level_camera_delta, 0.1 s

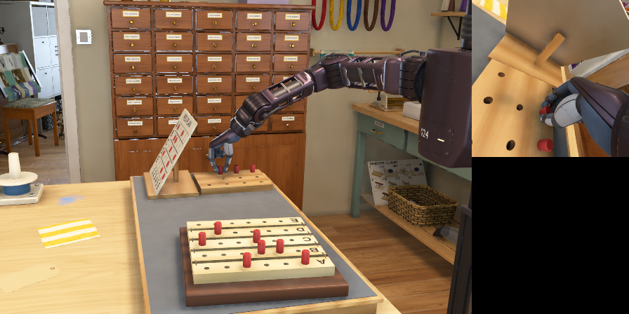R -37 408 1350, 0 100 0, -98 0 18, 8, tips 12 27 105, 21 48 106, 5 47 106, -8 34 56, -18 33 50. Base. Camera 480, 0 27 96, 100 -2 0

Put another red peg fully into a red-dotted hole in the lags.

R500501499500500500492t501511496i498496498m499495497r500500498l501501498 B500500500
